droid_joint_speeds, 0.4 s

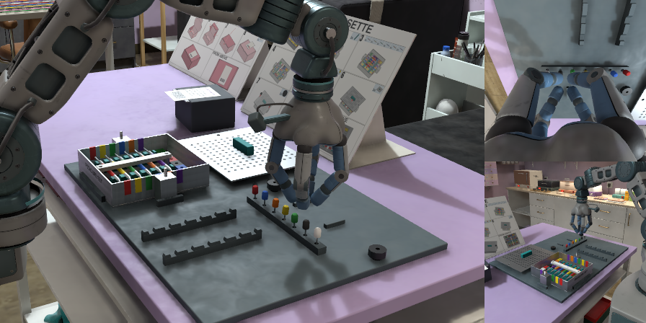R joints 67 -55 31 82 0 68 -58, 557 -249 91, -1 0 -100, 70 71 0, 17, tips 0 -19 158, 18 0 157, 0 18 157, -18 0 157. Torso joints 552. Base. Camera -19 -1006 544, 48 79 -39, 86 -51 2

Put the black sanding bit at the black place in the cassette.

[-0.02, 0.07, 0.09, -0.06, 0.00, -0.03, -0.06, 0.89, 0.000, 0.000, 0.000, 0.000, 0.000, 0.000, 0.000, 0.000, 0.000, 0.000, 0.000, 0.000, 0.000, 0.000, 0.000, 0.000]
